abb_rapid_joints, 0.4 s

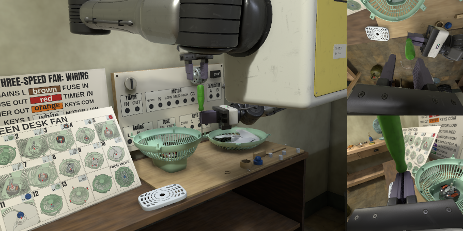R joints 38 55 -82 127 -98 -12 -36, 373 -69 223, 41 91 0, 91 -41 0, 3. L joints 99 11 -91 112 99 -88 78, 377 -50 365, 0 0 -100, -40 -92 0, 36. Torso joints 429. Base. Camera -314 591 431, 77 -60 -20, -62 -78 -6
T_ROB_R: MoveAbsJ [37.8,55.0,-81.5,126.6,-97.7,-12.2,-36.4], vmax, fine, tool0;
T_ROB_R: g_MoveTo 2.6;
T_ROB_L: MoveAbsJ [99.0,11.0,-90.5,112.2,98.9,-88.0,77.5], vmax, fine, tool0;
T_ROB_L: g_MoveTo 36.3;
Set_torso [429.3];
Set_base [0.0,0.0,0.0];

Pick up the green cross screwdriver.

T_ROB_R: MoveAbsJ [37.5,54.9,-81.2,126.7,-97.1,-12.0,-37.2], vmax, fine, tool0;
T_ROB_R: g_MoveTo 0.2;
T_ROB_L: MoveAbsJ [98.8,9.4,-90.4,111.0,98.7,-87.8,77.6], vmax, fine, tool0;
